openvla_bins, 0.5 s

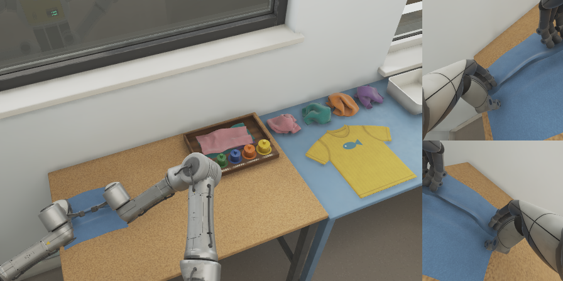R -386 258 1574, 1 66 75, -37 -69 62, 34, tips 14 25 134, 25 75 135, 7 76 135, -11 77 132. L -556 313 1529, 0 67 75, 37 69 -62, 34, tips 14 -25 134, 25 -76 135, 7 -76 135, -12 -76 132. Base. Camera 1338, -2 -68 -73

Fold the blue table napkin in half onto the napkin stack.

128 130 130 128 128 128 83 128 128 128 128 128 128 128 128 128 128 128 128 128 131 132 128 128 128 84 128 128 128 128 128 128 128 128 128 128 128 128 128 128 128
